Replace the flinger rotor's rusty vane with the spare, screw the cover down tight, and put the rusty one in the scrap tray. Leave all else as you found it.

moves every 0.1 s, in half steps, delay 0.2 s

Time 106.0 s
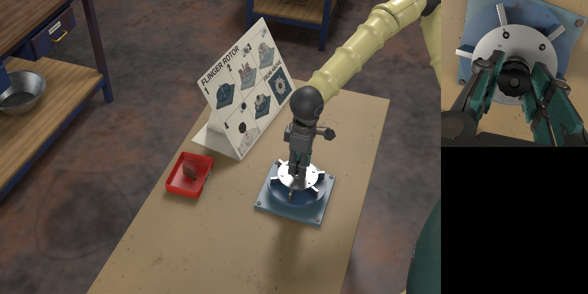C544 R546770509500600500447500415035e636674578

R499500498502606499500
R499502498500606500500e511444434
R499502498502606499500e511444430
R501502497502606499500e508442422
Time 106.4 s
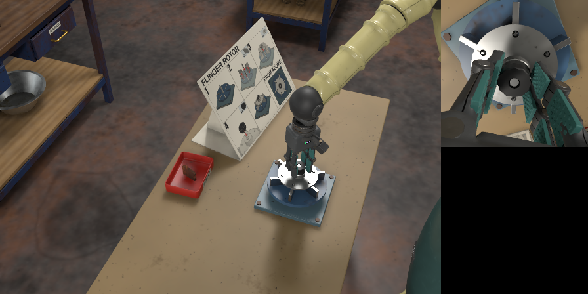C544 R546770509500600500402500480035e639662566

R501502497502608499500e506442414
R501502497502610499500
R503502501502612499500e504446399
R501500497500586500500
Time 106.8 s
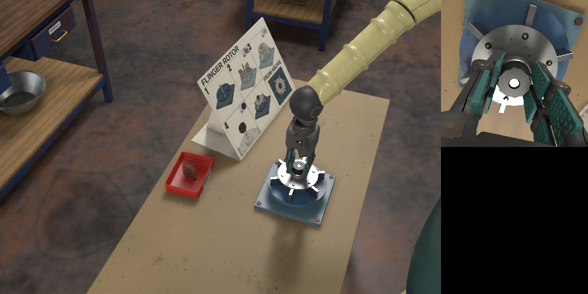C544 R546771508500600500417500555036e641650547

R501500497499544498500
hold
hold
R501500497500502500532
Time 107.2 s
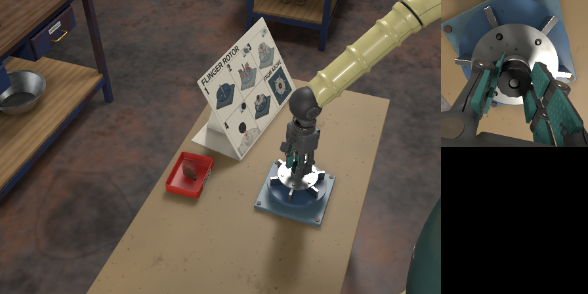C544 R546771509500600500453500588034e641645537

hold
hold
hold
R500496500502500499507
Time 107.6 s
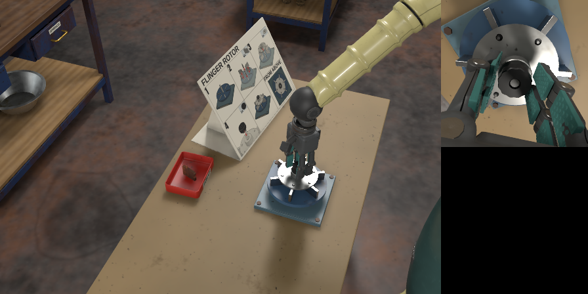C544 R546771509500600500454500589064e641645537

R500476500502494499500e513486474
R502450499500490500515e532484475
R511424499500484500500e553490500
R521410504500480500518e565498525
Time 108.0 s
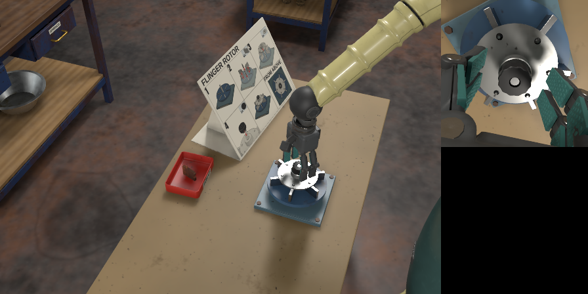C544 R546767509500600500451500587077e644643533

R533416509499480498500e571516563
R542426509499480498513e565540599
R543442510500482500500e553548601
R536458511500486500500e539540581
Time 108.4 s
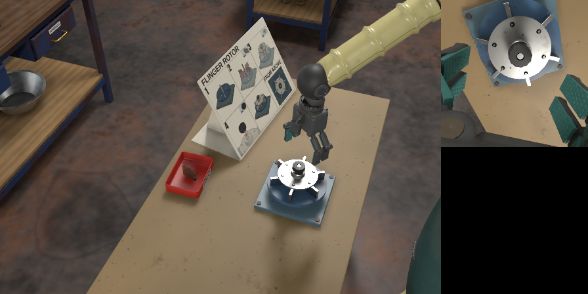C544 R552749509500600500440500580105e659646546

R523476503499490498500e520526546
R509492500501496497500e505512518
hold
hold
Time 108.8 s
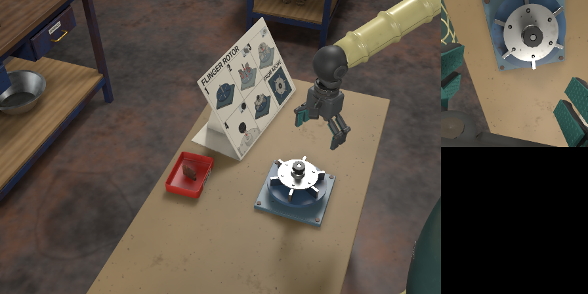C544 R558741511499600500432500574112e665652557

hold
hold
hold
hold
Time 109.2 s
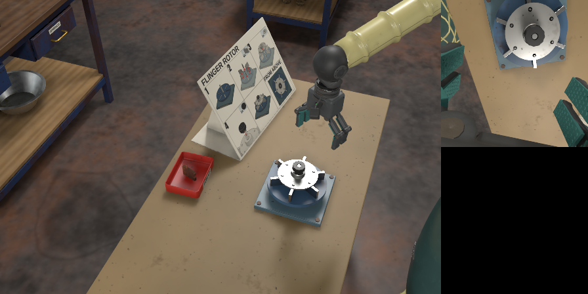C544 R559741511500600500432500574112e665652557

hold
hold
hold
hold
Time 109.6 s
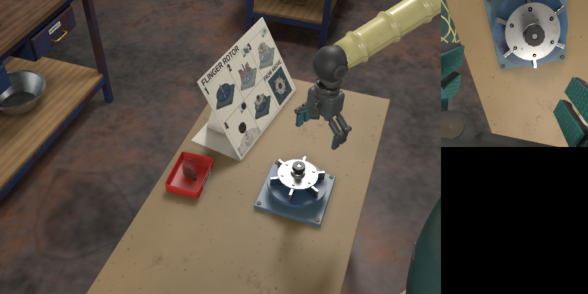C544 R558741511500600500432500574112e665652557

hold
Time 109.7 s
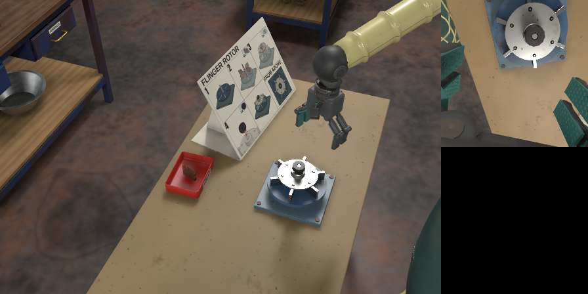C544 R558741511500600500432500574112e665652557

hold
hold
hold
hold
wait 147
done
